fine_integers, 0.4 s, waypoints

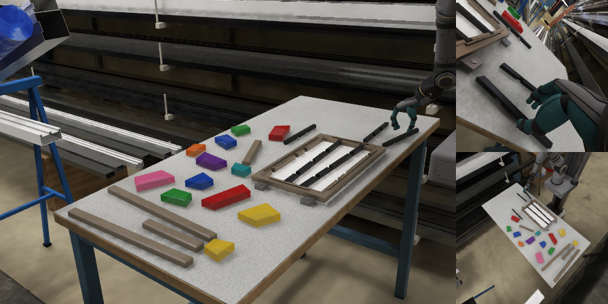R 376 -194 40, 1 0 -100, 98 -18 1, 31, tips 13 17 104, 18 61 106, 3 61 105. Base. Camera -114 1217 575, 61 -69 -39, -76 -64 -4
37558,-19389,3977,24106,20051,65,3126,1313,1722,10395,1820,6121,10576,291,6095,10517,0,0,0

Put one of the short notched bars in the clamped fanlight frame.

37646,-19278,3496,24106,20050,65,2986,1312,1810,10396,1819,5875,10525,342,5949,10515,-13,-31,1
